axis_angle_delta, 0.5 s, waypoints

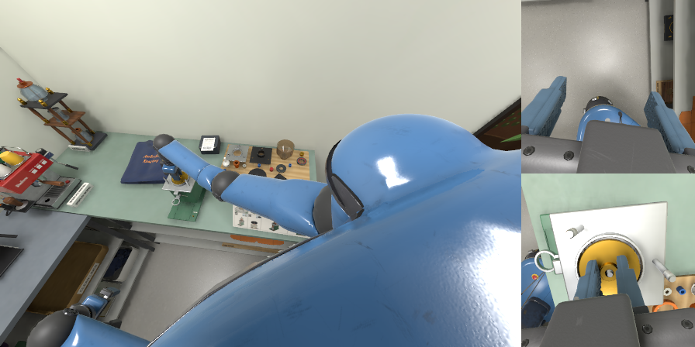R 703 -20 1003, 13 12 -98, 77 -64 2, 21. L 376 387 977, 29 18 -94, 50 -86 -1, 94. Base. Head -38 55. Camera 88 -44 1693, 45 -35 -82, -62 -79 0

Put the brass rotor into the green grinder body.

right position: 0.1 -0.1 -0.7; rotation: 0.60 0.80 0.01 1.8; gripper: 3.6
left position: 0.0 0.0 0.0
base: 0.0 0.0 0.0
